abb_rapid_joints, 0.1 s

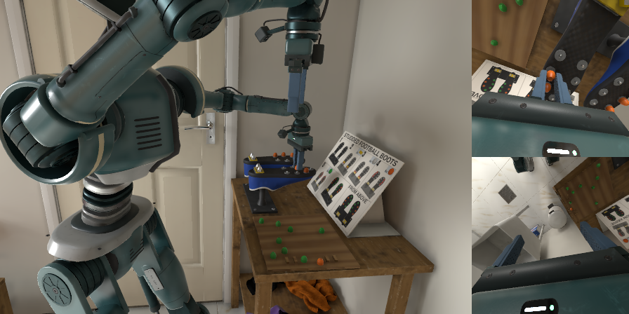R joints 129 2 -97 71 128 -97 69, 413 52 487, 0 0 -100, 0 100 0, 110. L joints 25 80 -28 92 81 -87 39, 395 520 181, 1 0 -100, -55 84 -1, 16. Torso joints 439. Base. Camera 475 -613 583, -26 91 -32, 96 28 2
T_ROB_R: MoveAbsJ [128.6,1.9,-97.4,71.3,128.4,-97.1,69.3], vmax, fine, tool0;
T_ROB_R: g_MoveTo 110.0;
T_ROB_L: MoveAbsJ [25.0,80.0,-27.8,91.6,80.9,-87.3,39.4], vmax, fine, tool0;
T_ROB_L: g_MoveTo 16.5;
Set_torso [438.6];
Set_base [0.0,0.0,0.0];

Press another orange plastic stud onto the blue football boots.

T_ROB_L: MoveAbsJ [24.4,79.4,-28.2,91.1,80.3,-86.3,39.2], vmax, fine, tool0;
T_ROB_L: g_MoveTo 0.4;
Set_base [0.1,-0.1,0.0];
